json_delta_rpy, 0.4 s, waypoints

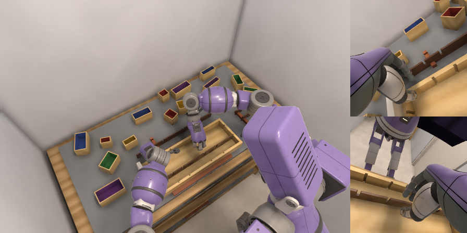R 487 -51 131, -2 0 -100, -89 47 2, 20, tips 15 30 124, 24 64 125, 6 64 125, -10 40 67. L 585 153 117, -1 0 -100, -99 16 1, 20, tips 15 -29 125, 23 -64 125, 6 -65 125, -10 -40 66. Base. Camera 168 401 1104, 42 -40 -81, -68 -73 0

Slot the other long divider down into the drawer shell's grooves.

{"right": {"position": {"x": 31.6, "y": -46.4, "z": -6.6}, "rotation": {"roll": -0.2, "pitch": -0.4, "yaw": -42.3}, "grip": 0.20, "thumb": {"thumb_x": 0.2, "thumb_y": 1.1, "thumb_z": -0.8}, "middle": {"middle_x": 0.0, "middle_y": 0.1, "middle_z": -0.1}, "ring": {"ring_x": 0.0, "ring_y": 0.0, "ring_z": -0.2}}, "left": {"position": {"x": 78.0, "y": -15.4, "z": -25.1}, "rotation": {"roll": 0.5, "pitch": -0.7, "yaw": 0.1}, "grip": 0.20, "thumb": {"thumb_x": 0.1, "thumb_y": 0.0, "thumb_z": 0.0}, "ring": {"ring_x": 0.0, "ring_y": 0.7, "ring_z": 0.0}}, "base": {"forward": -0.3, "left": -0.3, "turn_left": 0.0}}
